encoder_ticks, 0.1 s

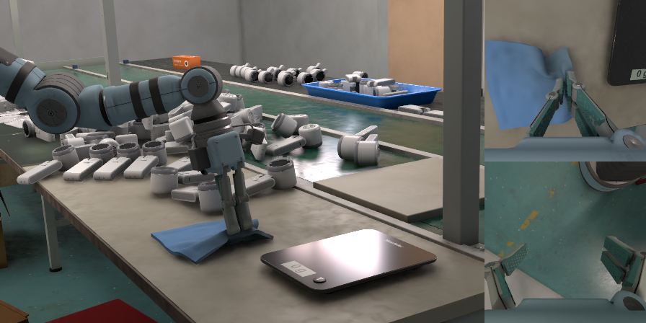R joints 31 24 83 23 -115 -3, 430 -355 808, 0 0 -100, 0 100 0, 120. L joints 46 19 53 18 -89 -146, 542 349 794, 21 -5 -98, 68 -71 18, 4. Torso joints 306. Camera 908 -737 1163, -30 93 -23, 95 29 -6
2405,2324,2995,2308,739,2014,120,2572,2263,2655,2256,1033,385,4,306

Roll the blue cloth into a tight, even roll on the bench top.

2405,2323,2994,2307,739,2013,120,2494,2377,2801,2463,991,398,6,306
